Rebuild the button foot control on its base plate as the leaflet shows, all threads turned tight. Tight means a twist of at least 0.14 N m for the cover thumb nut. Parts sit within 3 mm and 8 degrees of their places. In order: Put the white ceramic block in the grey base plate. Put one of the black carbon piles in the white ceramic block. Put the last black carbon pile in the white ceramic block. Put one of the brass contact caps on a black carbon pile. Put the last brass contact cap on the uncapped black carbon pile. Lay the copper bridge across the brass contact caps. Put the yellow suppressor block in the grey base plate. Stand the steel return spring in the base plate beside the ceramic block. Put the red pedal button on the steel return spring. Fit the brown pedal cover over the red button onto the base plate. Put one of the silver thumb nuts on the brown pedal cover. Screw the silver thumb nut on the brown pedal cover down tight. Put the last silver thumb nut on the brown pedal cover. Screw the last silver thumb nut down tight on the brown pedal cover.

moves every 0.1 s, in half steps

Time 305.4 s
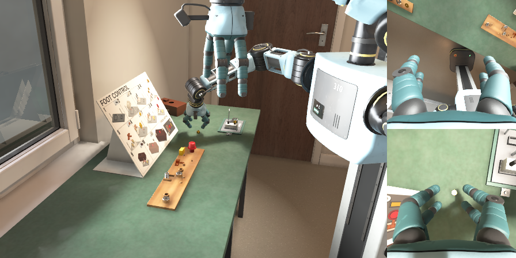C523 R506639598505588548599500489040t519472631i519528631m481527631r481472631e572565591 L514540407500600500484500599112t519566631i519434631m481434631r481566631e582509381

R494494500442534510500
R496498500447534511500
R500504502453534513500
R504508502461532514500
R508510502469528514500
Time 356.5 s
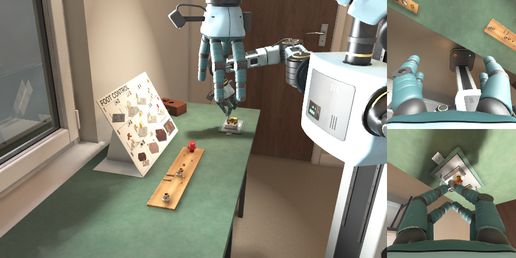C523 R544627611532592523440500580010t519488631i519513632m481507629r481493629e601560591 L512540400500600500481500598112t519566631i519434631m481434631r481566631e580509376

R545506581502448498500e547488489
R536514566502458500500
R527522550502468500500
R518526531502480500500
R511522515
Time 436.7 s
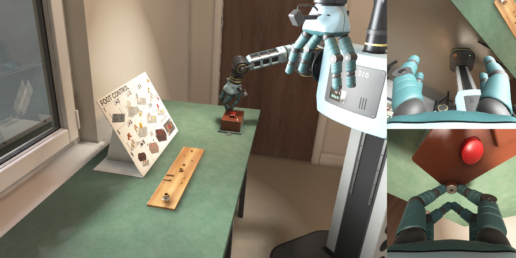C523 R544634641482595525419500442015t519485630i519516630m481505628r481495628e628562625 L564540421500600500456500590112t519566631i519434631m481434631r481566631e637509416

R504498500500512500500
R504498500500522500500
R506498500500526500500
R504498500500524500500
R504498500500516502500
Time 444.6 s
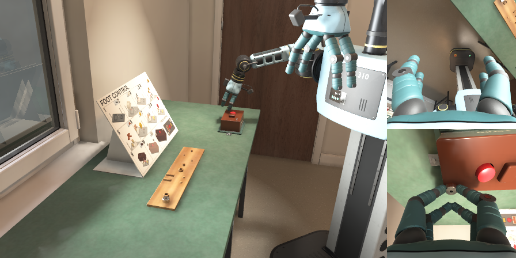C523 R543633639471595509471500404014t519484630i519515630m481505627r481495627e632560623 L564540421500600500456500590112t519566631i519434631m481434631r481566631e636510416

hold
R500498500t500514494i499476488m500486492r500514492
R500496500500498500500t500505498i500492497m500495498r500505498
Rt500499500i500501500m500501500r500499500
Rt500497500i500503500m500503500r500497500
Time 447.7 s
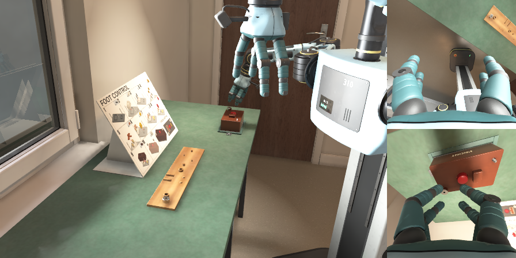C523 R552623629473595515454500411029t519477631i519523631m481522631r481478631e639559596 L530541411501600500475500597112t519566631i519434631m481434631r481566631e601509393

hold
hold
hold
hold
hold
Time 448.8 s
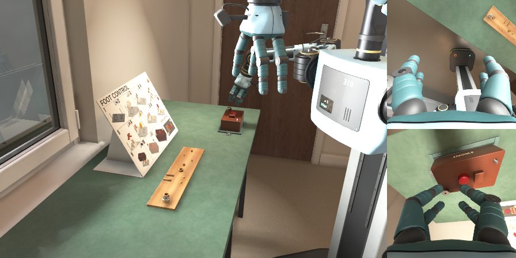C523 R552623630473595514454500411029t519477631i519523631m481522631r481478631e638559596 L531540412500600500475500597112t519566631i519434631m481434631r481566631e601509393

R495480482500494500500t500499500i500501500m500501500r500499500
R481478453500486500500
R467486422500476500500
R454496395500468500500m500501500e485498511
R449504381500464500500e471506518
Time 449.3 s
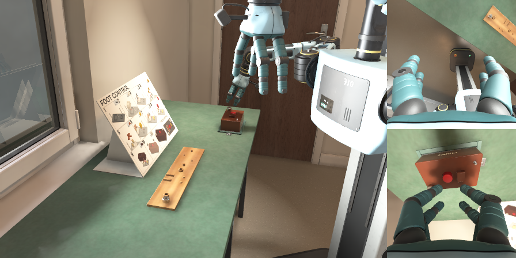C523 R547620618471595511465500406031t519476631i519523631m481523631r481477631e637557597 L531540412500600500475500597112t519566631i519434631m481434631r481566631e601509393

R446510377500462500500
R446510375498460502500
R446512377498460502500
R448510375498460500500e430508530
R448512375498460500500e422512531
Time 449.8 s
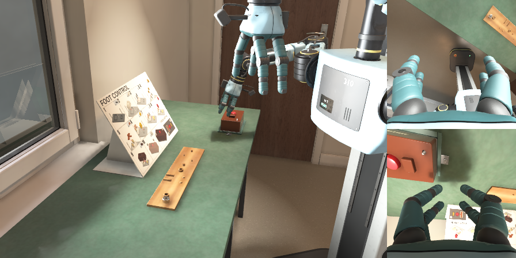C523 R535623591469595503494501400031t519476631i519523631m481523631r481477631e626558603 L531540412500600500475500597112t519566631i519434631m481434631r481566631e601509393

R448510375498460500500
R448510377498462502500
R448510377500462502500
R448512377500462502500
R448512377498460500500
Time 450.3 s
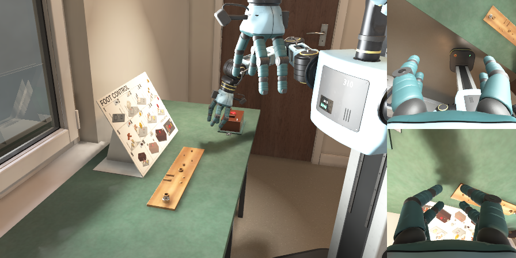C523 R523626564470595494523501403031t519476631i519523631m481523631r481477631e603560608 L531540412500600500475500597112t519566631i519434631m481434631r481566631e601509393

R448510377498460500500
R450510377498460500500
R450510377498462502500
R450510377498462502500
R450510377500462502500e379516447
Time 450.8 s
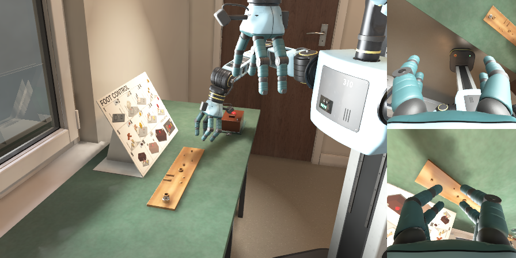C523 R512629537474595485550500414031t519476631i519523631m481523631r481477631e575564603 L531540412500600500475500597112t519566631i519434631m481434631r481566631e601509393

R450510377500460502500e384512437
R448510377500460502500e391510428
R449510379498462502500e399512418
R451510379498462500500e409512413
R451510379498462502500e416514405
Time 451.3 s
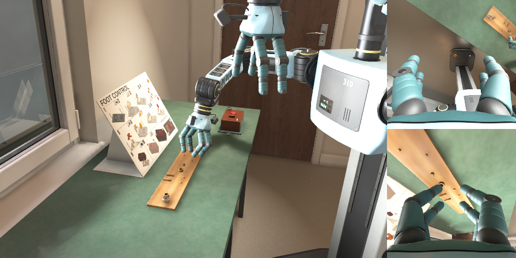C523 R500631509480595478574500432031t519476631i519524631m481523631r481477631e551567587 L531540412500600500475500597112t519566631i519434631m481434631r481566631e601509393

R451510379500462502500e424510398
R449510379500462502500e433516392
R449510381500462502500e441516383
R451510381498462502500e453514383
R451512385498462502500e462516376
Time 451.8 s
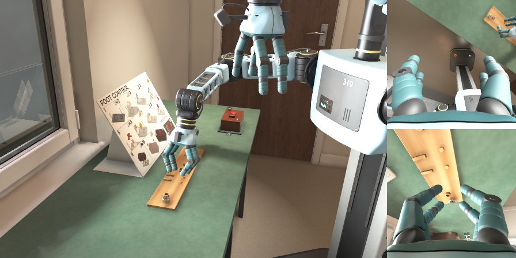C523 R490634483487595473590500457031t519476631i519524631m481523631r481477631e536570562 L531540412500600500475500597112t519566631i519434631m481434631r481566631e601509393

R453512389498464502500
R458514402498468502500
R467518422498474502500
R477520451498484502500
R486518475
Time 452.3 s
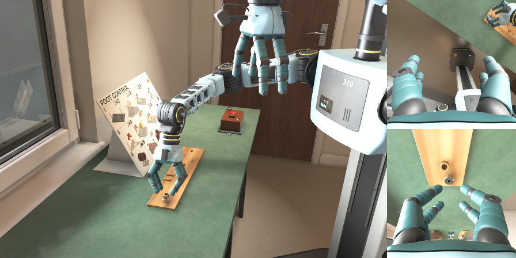C523 R482638462495595470598499479031t519476631i519524631m481523631r481477631e533574538 L531540411500600500475500597112t519566631i519434631m481434631r481566631e602509392

R494512492
R498508500500500502500
hold
hold
hold
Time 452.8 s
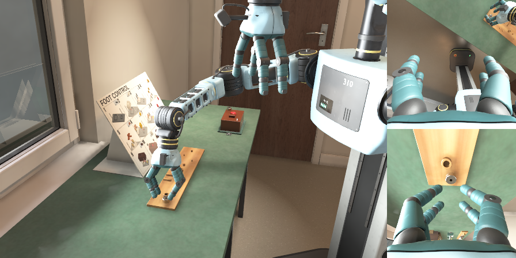C523 R480640461494595470598500479031t519476631i519524631m481523631r481477631e533575535 L531540411500600500475500597112t519566631i519434631m481434631r481566631e602509392

hold
hold
R502498504
hold
R502498504
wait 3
R502512502
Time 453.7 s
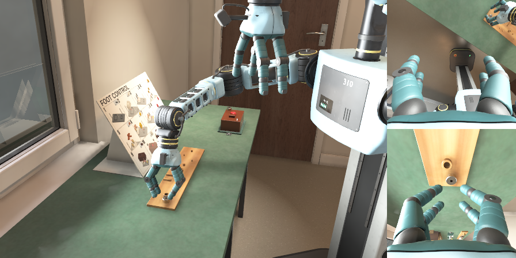C523 R480640461494595470598500479031t519476631i519524631m481523631r481477631e533575536 L531540411500600500475500597112t519566631i519434631m481434631r481566631e602509392

R502524504
R502532504
R500528504
R500518502
hold
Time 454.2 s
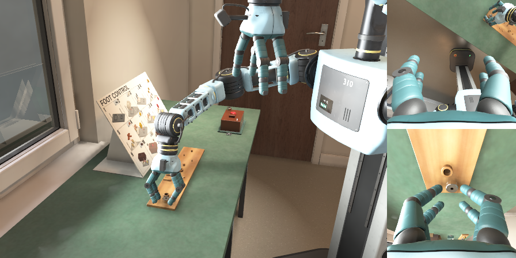C523 R480645462494595470598500479031t519476631i519524631m481523631r481477631e533577535 L531540411500600500475500597112t519566631i519434631m481434631r481566631e602509392

hold
Rt500507500i500495500m500494500r500506500
Rt500503500i500498500m500498500r500502500
Rt500506498i500492498m500492498r500508498
Rt500506500i500496500m500495500r500505500
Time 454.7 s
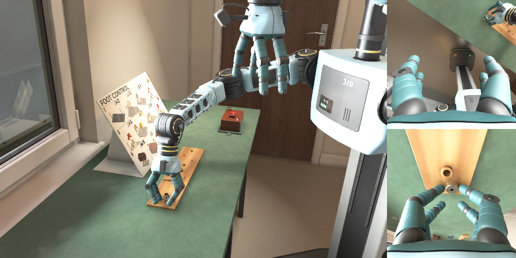C523 R480646462494595470598500479024t519481631i519520631m481520631r481480631e533577535 L531540411500600500475500597112t519566631i519434631m481434631r481566631e602509392

Rt500505500i500496500
Rt500498501i500502501r500503501
Rm500497501r500504501
Rt500503500i500498500m500499500r500501500
Rt500509497i500490497m500492497r500508497
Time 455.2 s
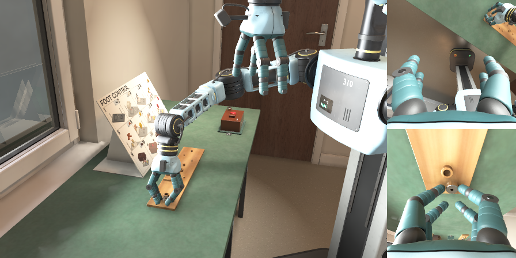C523 R480646462494595470598500479022t519482631i519520631m481515631r481486631e533577535 L531540411500600500475500597112t519566631i519434631m481434631r481566631e602509392

Rt500514495i500483493m500486493r500514493
Rt500502499i500496499m500497499r500503499
Rt500506498i500489496m500494498r500506498
Rt500510496i500482493m500490496r500510496
Rt500512495i500480492m500487494r500513494
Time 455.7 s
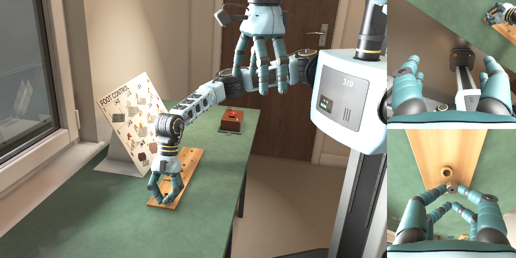C523 R480646462494595470598500479017t519485631i519518631m481507628r481494628e533577535 L531540411500600500475500597112t519566631i519434631m481434631r481566631e602509392

Rt500513495
Rt500512495
hold
hold
R502486502
R504474504500498500500
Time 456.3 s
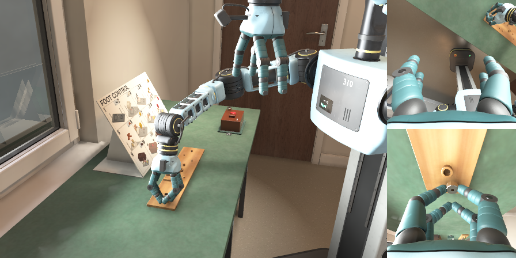C523 R480645462494595470598500479016t519486630i519518631m481506628r481495628e533577535 L531540411500600500475500597112t519566631i519434631m481434631r481566631e602509392

R511466513500490500500
R520466529500482500500
R531470550500466500500
R542474572500454500500
R553480589500442500500
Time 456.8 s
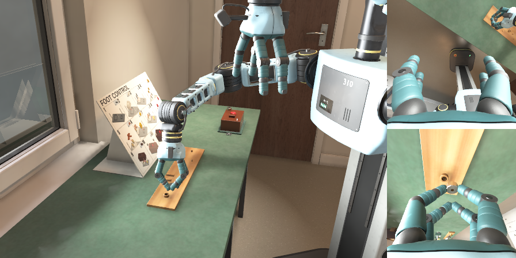C523 R486638471500595469600501501016t519486630i519518631m481506628r481495628e533574546 L531540411500600500475500597112t519566631i519434631m481434631r481566631e602509392

R560484601500436498500
R562486604500432498500
R563486606500430498500
R563488608500430498500
R563488610500430498500
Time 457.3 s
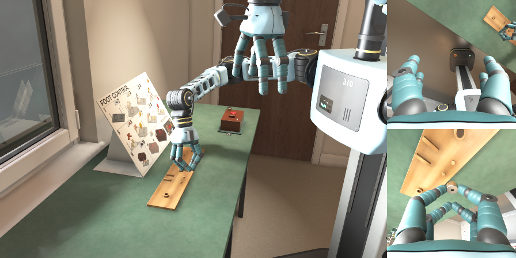C523 R499635494514595473587501549016t519486630i519518631m481506628r481495628e538573567 L531540412500600500475500597112t519566631i519434631m481434631r481566631e601509392

R563488610500430498500
R563486610502428498500
R561486611502428498500
R561488611502430498500
R559488611500430498500
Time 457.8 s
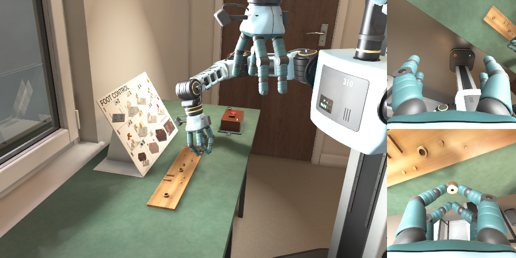C523 R512633518526595484551501586016t519486630i519518631m481506628r481495628e548570583 L531540412500600500475500597112t519566631i519434631m481434631r481566631e601509392

R559488611502430498500
R559486613502430498500
R559486613502430498500
R557488613502430498500
R557488611502430498500
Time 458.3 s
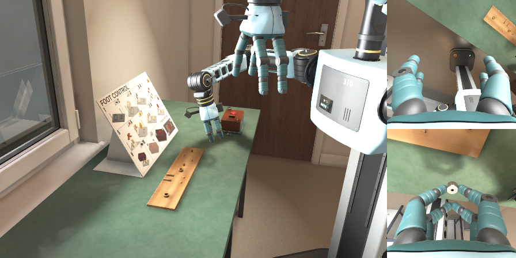C523 R525630543530595499501501600016t519486630i519518631m481506628r481495628e561567595 L531540412500600500475500597112t519566631i519434631m481434631r481566631e601509393

R555488611502430498500
R555486611502430498500
R553486613502430498500
R553486613502430498500
R551486611502430498500e596484530
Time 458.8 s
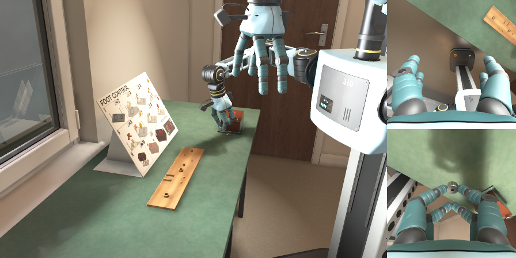C523 R536627568526595515450500587016t519486630i519518631m481506628r481495628e579563605 L531540412500600500475500597112t519566631i519434631m481434631r481566631e601509393

R551486611502430498500e604484524
R551486609502430498500
R549486609502430500500
R548488605502432500500
R546486601502436500500
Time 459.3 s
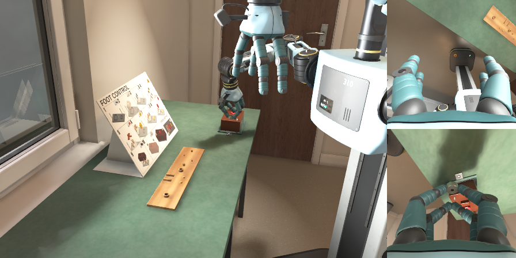C523 R546625592515595526414500550016t519486630i519518631m481506628r481495628e604558608 L531540412500600500475500597112t519566631i519434631m481434631r481566631e601509393

R542488590502442498500t500511496i500480492e599482486
R537490580502448498500
R530498564502458500500
R523504549500466500500
R516510531500478500500
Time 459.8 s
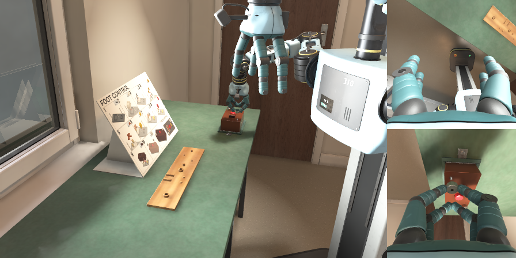C523 R552624608506595530402500518016t519485631i519517631m481506628r481495628e622554604 L531540412500600500475500597112t519566631i519434631m481434631r481566631e601509393

R509514517
R504512506502496500500
hold
hold
hold
hold
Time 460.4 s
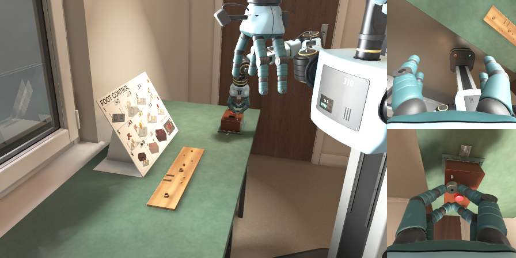C523 R553626609505595531401500515016t519485631i519517631m481506628r481495628e623554604 L531540412500600500475500597112t519566631i519434631m481434631r481566631e601509393

hold
R502498498
hold
hold
R502498498
hold
R502498498
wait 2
R502508498
R502518498
R500524498
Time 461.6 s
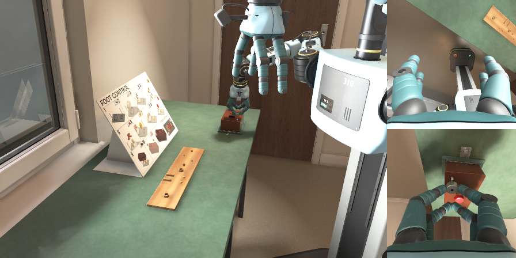C523 R553628609505595531401500515016t519485631i519517631m481506628r481495628e622553604 L531540412500600500475500597112t519566631i519434631m481434631r481566631e601509393

R500524498e496508504
R502518498
R502514498
R502510498
R502510498
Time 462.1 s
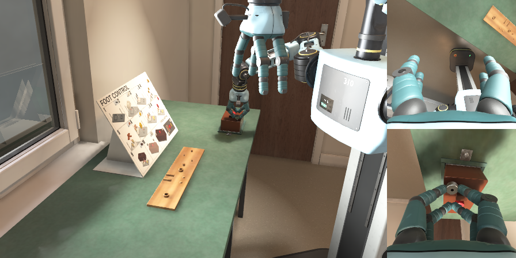C523 R553632608505595531401500515016t519485630i519517630m481506628r481495628e621555604 L531540412500600500475500597112t519566631i519434631m481434631r481566631e601509392

R502510500
hold
hold
hold
hold
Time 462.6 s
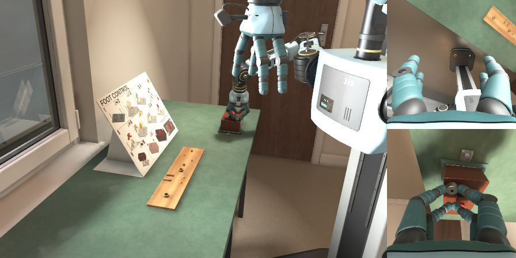C523 R553633608505595531401500515016t519485631i519517630m481506628r481495628e621555604 L531540412500600500475500597112t519566631i519434631m481434631r481566631e601509393

R504498498500520500500
R506500498500544500500
R510500495500582502500e475514510
R512500493500612502500e467522510
R511500489500632500500e463524510
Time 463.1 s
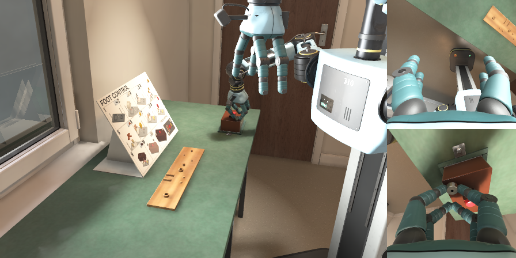C523 R554633608519595524421500562016t519485631i519517630m481506628r481495628e617557606 L531540412500600500475500597112t519566631i519434631m481434631r481566631e601509393

R511500487500638500500e470522508
R507498486500640498500e474516506
R505498486500640500500e486514503
R503498484500640500500e498516502
R499500484500640500500e510516499
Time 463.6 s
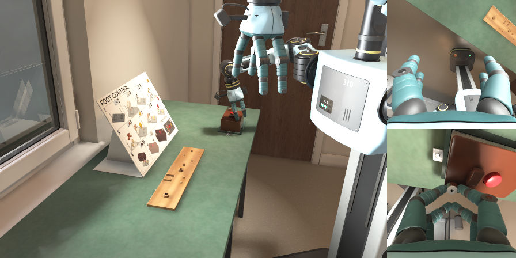C523 R555633604530595495515500599016t519485631i519517631m481506628r481495628e613561607 L531540412500600500475500597112t519566631i519434631m481434631r481566631e601509393

R497500486500640500500e520512499
R495500488500640500500e530510496
R491498489500640500500e540506492
R490500493500642500500e547506487
R490500495500642500500e555506483
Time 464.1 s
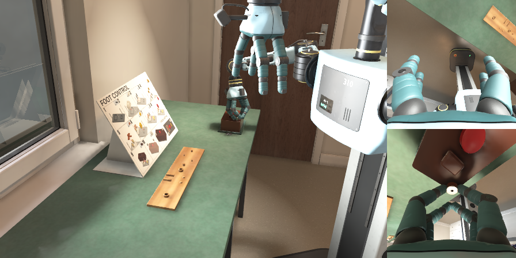C523 R553633601510595471594500534016t519485631i519517630m481506628r481495628e620563605 L531540412500600500475500597112t519566631i519434631m481434631r481566631e601509393

R490500497500640500500e557502481
R488500501500640500500e559498476
R488500503500640500500e557496477
R490500507500640500500e553490475
R492500508500640500500e547484475
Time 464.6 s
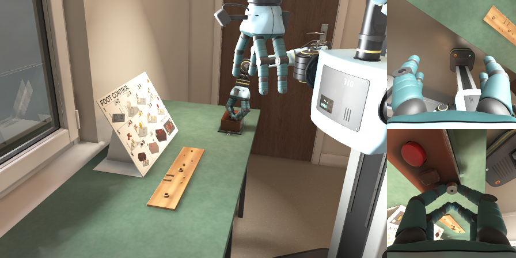C523 R549633602480595477576500434016t519485631i519517630m481506628r481495628e632562600 L531540412500600500475500597112t519566631i519434631m481434631r481566631e601509393

R495500510498640502500e543480475
R499500512500642502500e533474480
R501498512500640502500e519476487
R503498512500640500500e502484498
R505500512500640502500e492500504
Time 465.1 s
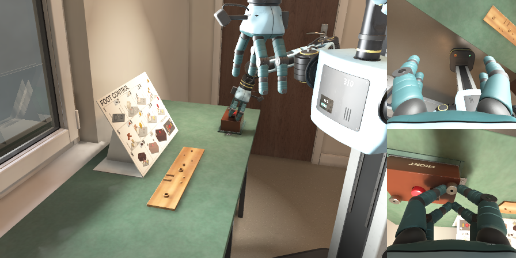C523 R548633606470595506479500402016t519485631i519517630m481506628r481495628e638558597 L531540412500600500475500597112t519566631i519434631m481434631r481566631e601509393

R507500512500636502500t500509497i500485494m500492496r500508496e485512511
R508500508500614502500t500503499i500495498m500497499r500503499
R506498506500584500500t500499500i500501500m500501500r500499500
R504498504502548500500t500497500i500503500m500503500r500497500
R502498502502520500500t500495500i500505500m500505500r500495500
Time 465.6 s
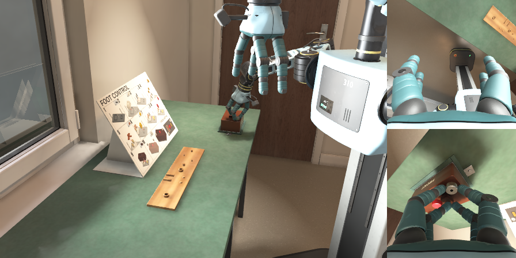C523 R549633608481595524422500438021t518482631i519519631m481508628r481493628e634560599 L531540412500600500475500597112t519566631i519434631m481434631r481566631e601510393

R500492498500488500500t500493499i500508500m500511501r500488501
R498484496500460500500t500495500i500505500m500512502r500487502
R496482492500422500500t500498500i500501500m500510502r500489502e527490484
R495484488500392500500m500506502r500493502e529490482
R497490486500372500500m500504501e519492487
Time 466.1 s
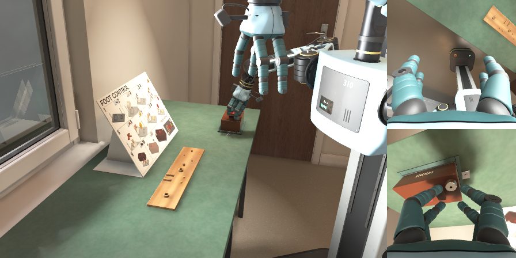C523 R548631606472595512460500409030t518477631i519523631m481521630r481479631e637558597 L531540412500600500475500597112t519566631i519434631m481434631r481566631e601510393

R499494486500366502500e508496494
R501496486500364502500e496506502
R503498486500362502500r500499500e489520509
R507498486500362502500e477522515
R509498485500362500500e463522522
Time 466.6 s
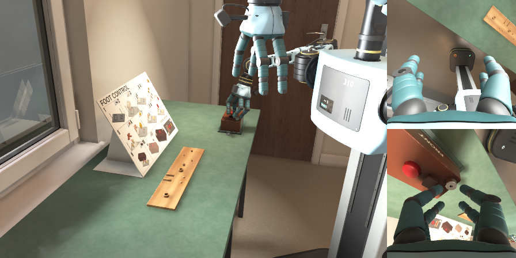C523 R549630603475595482558500418029t518477631i519523631m481522631r481478631e636560598 L531540412500600500475500597112t519566631i519434631m481434631r481566631e601509393

R511498487500362500500e455516525
R513498491500362500500e450512527
R516498495500364502500e445508525
R518498497500364502500e445502523
R518498499500364500500e445498521
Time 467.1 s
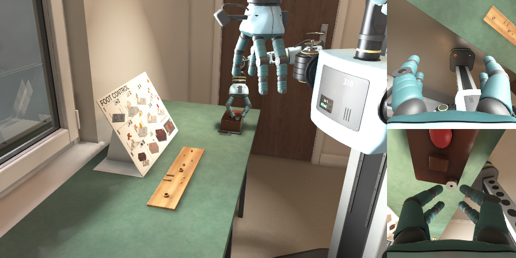C523 R552630601502595469600500508029t518477631i519523631m481522631r481477631e626562603 L531540412500600500475500597112t519566631i519434631m481434631r481566631e601509393

R518498501500364500500e445498519
R514498505500364500500e449494515
R515498509500364500500e457494513
R511498511500364500500e462492508
R509500511500364500500e470488506
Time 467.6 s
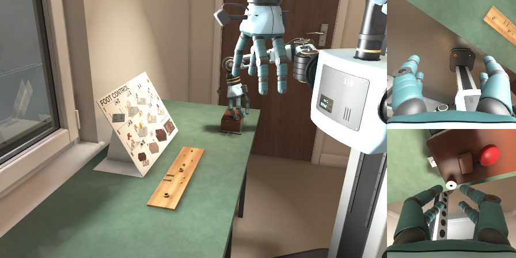C523 R555630603528595486544500590029t518477631i519523631m481522631r481477631e616561606 L531540412500600500475500597112t519566631i519434631m481434631r481566631e601509393

R507500514500364500500e478488503
R503498514500364500500e494490502
R499498514500364500500e502490500 Le500496498
R497498512500364500500e512486497
R495500510500364500500e524486495
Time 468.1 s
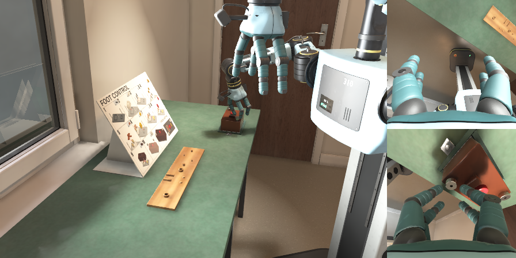C523 R555630607526595517445500584029t518477631i519523631m481522631r481477631e614559606 L531540412500600500475500597112t519566631i519434631m481434631r481566631e601509392

R491498509500364500500e534484492
R488504507500364500500e537480488
R488508505500368500500e541478485
R490510503500390500500e537482486
R494510500500420500500t500505500i500496500m500496500r500505500e527486488
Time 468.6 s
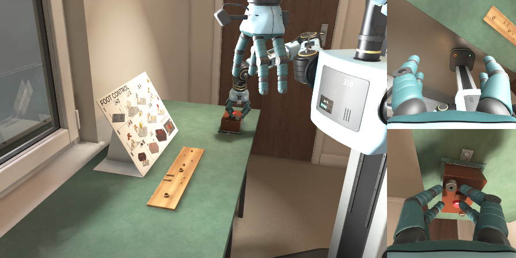C523 R552632609501595531400500504029t518477631i519522631m481522631r481477631e622555604 L531540412500600500475500597112t519566631i519434631m481434631r481566631e601509393

R498508498500456500500e518494495
R500502500r500505500e508498498
Rt500504500i500496500m500496500r500505500
Rt500503500i500496500m500496500
Rt500501500i500499500m500499500r500501500
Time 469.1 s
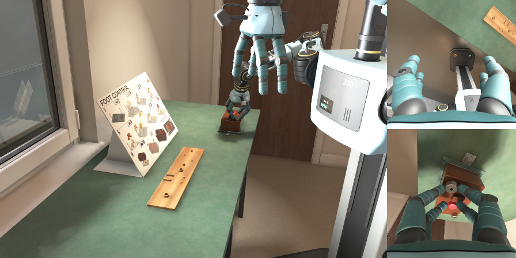C523 R551632609497595531400500491019t518483631i519518631m481517631r481484631e624554603 L531540412500600500475500597112t519566631i519434631m481434631r481566631e601509393

Rt500505498i500493498m500494498r500507497
Rt500510496i500486495m500487495r500514494
R502500498500504500500t500512495i500482492m500483493r500517492
R504498498500520500500m500487494
R508498498500542500500t500513495i500481492m500491496r500509496
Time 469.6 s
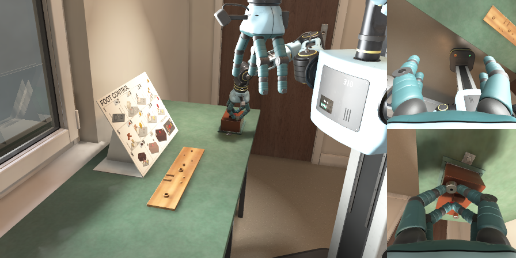C523 R552633609499595531400500497016t518484630i519516630m481507627r481495626e623554603 L531540412500600500475500597112t519566631i519434631m481434631r481566631e601509393

R512498497500578500500i500482493r500508497e471516512
R514498495500608500500e459522515
R516498493500628500500t500512496e459526515
R513498489502634500500i500482493m500493497r500507497e461522512
R511498487502636500500t500511496i500483493m500494497r500506497e469520510
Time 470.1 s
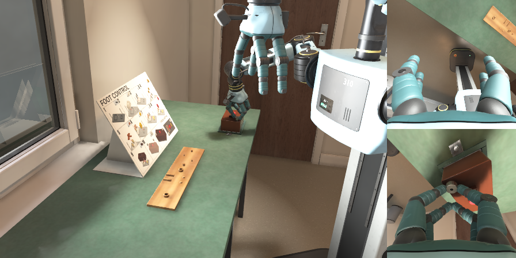C523 R555633608523595521432500573016t518485630i519517630m481507627r481495627e616558606 L531540412500600500475500597112t519566631i519434631m481434631r481566631e601509393

R509498485502636500500t500510497i500484494m500495498r500505498e476518505 Le500500502
R507498486500636500500t500509497i500486495r500504499e484512503
R505498484500634500500m500497499r500503499e496516502
R501498484500636500500t501508497i500487495r500502499e508514500
R499500484502636500500i500488496m500498499r500501499e516514499
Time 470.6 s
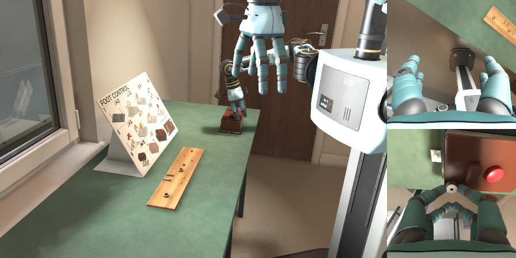C523 R556633604531595494518500598017t518484631i519517631m481508628r481495628e613561607 L531540412500600500475500597112t519566631i519434631m481434631r481566631e601509393

R495500486502636500500t500507498i500489497m500499500
R493498486500636500500t500506498i500490497r500501500
R489498491500636500500r500501500e539504490
R490498493500636500500e549508485
R488500495500636500500m500500499r500500499e551508483
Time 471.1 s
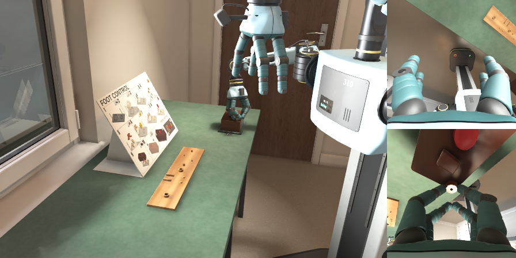C523 R553633601508595470597500525017t519484631i519517631m481508628r481494628e621563605 L531540412500600500475500597112t519566631i519434631m481434631r481566631e601509393

R488500499500636500500i500491497r500500499e557506479
R488498501500636500500t500506498r500499500e557500477
R488498505500636500500t500507498i500490496m500499500r500501500e553496475
R490498507500636500500t500509497i500487495m500496499r500504499e551490475
R491500511502636502500i500486494m500495498r500505498e547482475
